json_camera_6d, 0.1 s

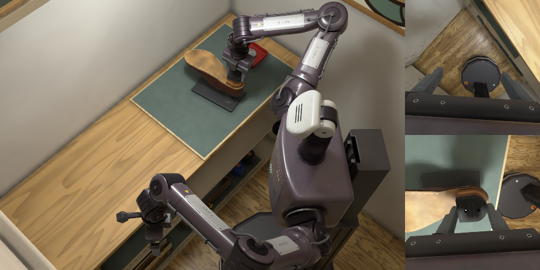R 130 -231 1892, -1 52 86, 83 49 -28, 54. L -134 290 1463, -1 53 85, -2 -85 52, 110. Base. Camera 1669, 1 -52 -85
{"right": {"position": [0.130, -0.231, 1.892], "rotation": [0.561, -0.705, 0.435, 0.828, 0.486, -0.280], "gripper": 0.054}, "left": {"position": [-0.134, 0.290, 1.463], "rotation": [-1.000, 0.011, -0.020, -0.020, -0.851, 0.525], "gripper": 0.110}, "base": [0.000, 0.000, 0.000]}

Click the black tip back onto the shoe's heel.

{"right": {"position": [0.130, -0.232, 1.892], "rotation": [0.561, -0.704, 0.435, 0.828, 0.486, -0.280], "gripper": 0.067}, "left": {"position": [-0.134, 0.290, 1.463], "rotation": [-1.000, 0.011, -0.021, -0.020, -0.852, 0.524], "gripper": 0.110}, "base": [0.000, 0.000, 0.000]}
